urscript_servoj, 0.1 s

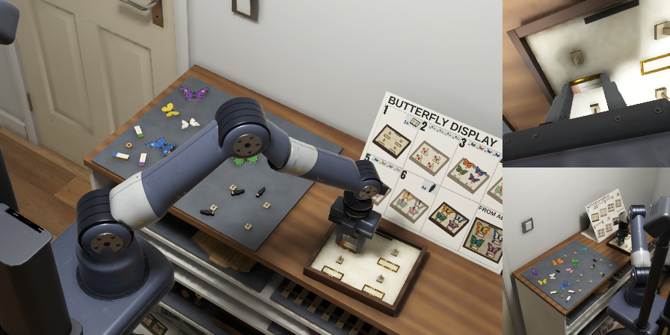R joints 45 57 64 0 60 -48, 459 -395 35, 0 1 -100, 5 -100 -1, 43. Torso joints 527. Base. Camera -619 -777 1443, 59 37 -72, 55 -83 3
servoj([0.7815, 0.9918, 1.1159, 0.0016, 1.0396, -0.8364])
rq_move(155)
set_torso([0.527])
set_base([0.000, 0.000, 0.0000])

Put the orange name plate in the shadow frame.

servoj([0.7815, 0.9914, 1.1157, 0.0014, 1.0411, -0.8364])
rq_move(132)
set_base([0.000, 0.000, 0.0003])
